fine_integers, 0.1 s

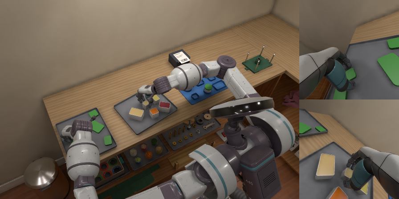R 706 128 55, -1 0 -100, 98 19 -1, 45, tips 21 25 153, 33 90 154, 9 90 154. L 707 604 28, 0 0 -100, -83 -56 0, 52, tips 21 -21 153, 33 -94 154, 9 -94 155. Base. Camera -148 640 1248, 55 -35 -76, -55 -84 -1
70639,12801,5483,-19909,-24223,86,4457,2144,2528,15305,3345,9038,15425,868,9012,15424,70746,60370,2825,27720,-14754,-51,5239,2142,-2127,15298,3327,-9442,15431,898,-9370,15460,0,0,0

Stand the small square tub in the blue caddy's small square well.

70620,12721,4573,-19917,-24224,70,4436,2139,2553,15304,3342,9045,15422,867,9017,15468,70710,60351,2164,27723,-14751,-37,4847,2137,-2289,15298,3327,-9307,15431,898,-9241,15410,-2,-10,-3
